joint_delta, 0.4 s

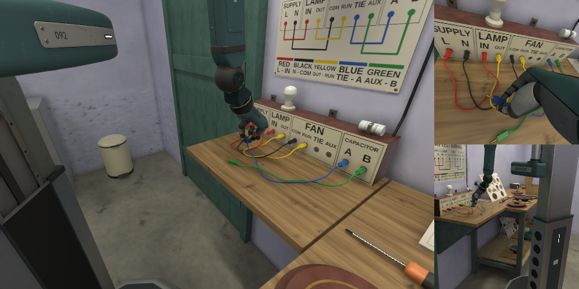R joints -33 64 111 -25 42, 451 291 73, -22 34 -92, 97 -1 -23, 2, tips 16 34 124, 16 58 126, 7 45 63. Torso joints 860. Base. Camera 339 -325 368, 2 89 -45, 100 -3 -2

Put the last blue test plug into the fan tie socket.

R552499433628614498t500507498i501492498m500500500 B500500500
